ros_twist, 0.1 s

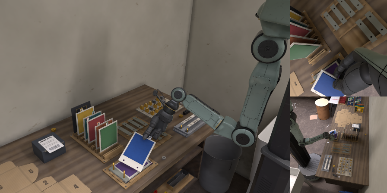R 382 333 126, -27 88 -38, 46 -23 -86, 0, tips 19 47 148, 30 66 150, 8 66 149, -13 52 67. Base. Camera -426 928 899, 71 -51 -48, -57 -82 3

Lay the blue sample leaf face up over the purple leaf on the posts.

twist: {linear: {x: -0.007, y: -0.006, z: -0.043}, angular: {x: 0.25, y: 0.53, z: -0.43}}
gripper: {position: 0.000}
thumb: {thumb_x: 0.000, thumb_y: 0.000, thumb_z: 0.000}
index: {index_x: 0.000, index_y: 0.000, index_z: 0.000}
middle: {middle_x: 0.000, middle_y: 0.000, middle_z: 0.000}
ring: {ring_x: 0.000, ring_y: 0.000, ring_z: 0.000}
cmd_vel: {linear: {x: 0.000, y: 0.000}, angular: {z: 0.00}}
